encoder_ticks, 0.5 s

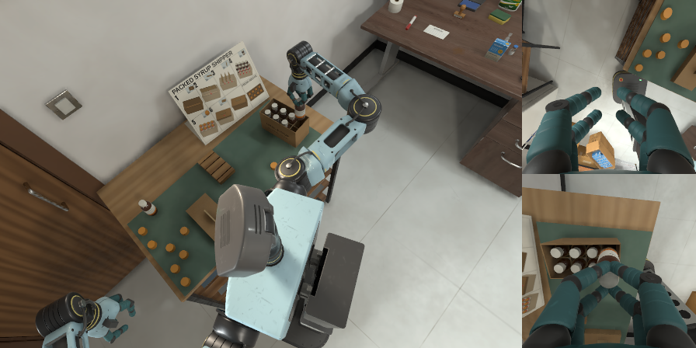R joints 76 126 -75 96 -82 94 -12, 187 -648 245, 0 0 -100, -95 31 0, 0, tips 19 -4 131, 19 7 131, -19 5 131, -19 -6 131. L joints -13 127 28 117 -53 83 -51, 386 274 330, 0 0 -100, 0 -100 0, 20, tips 19 18 131, 19 -18 131, -19 -18 131, -19 18 131. Torso joints 776. Base. Camera -62 119 1148, 27 -39 -88, -92 -36 -12
2917,3484,1199,3135,1118,3112,1916,0,19,-4,131,19,7,131,-19,5,131,-19,-6,131,1899,3489,2372,3385,1444,2997,1466,20,19,18,131,19,-18,131,-19,-18,131,-19,18,131,776,0,0,2048

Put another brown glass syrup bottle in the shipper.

2912,3483,1124,3137,1114,3046,1916,0,19,7,125,19,-9,122,-19,-12,122,-19,9,123,1900,3488,2371,3385,1443,2997,1466,20,19,18,131,19,-19,131,-19,-19,131,-19,19,131,776,0,0,2048
